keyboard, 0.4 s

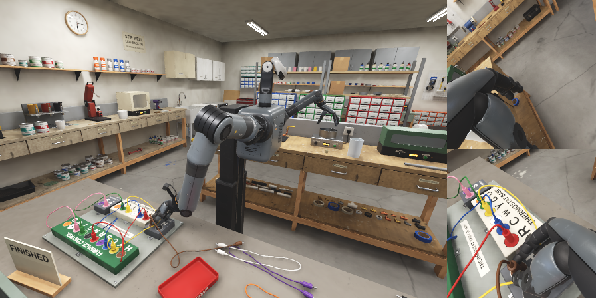R -286 569 719, -64 65 -40, -24 33 91, 0, tips 14 35 122, 24 58 124, 6 45 63, -14 43 56. L 755 276 1443, 0 100 0, -88 0 47, 96, tips 17 13 122, 29 -106 123, 6 -107 125, -18 -107 121. Base. Camera 634, 1 32 95, 100 -2 0

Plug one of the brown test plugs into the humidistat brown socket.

R> r3
